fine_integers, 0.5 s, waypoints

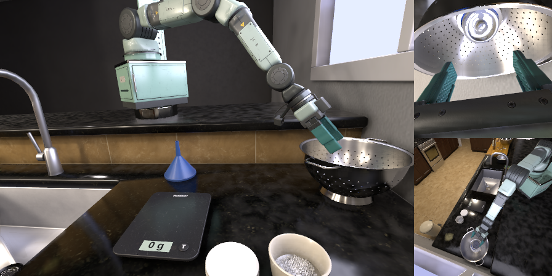R 698 195 143, 62 20 -76, -31 95 0, 89. Camera 909 -370 315, -78 56 -27, 60 80 -6
69751,19482,14302,-3869,24095,1441,8868

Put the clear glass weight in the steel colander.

64859,17925,22351,-3915,24186,1371,9369
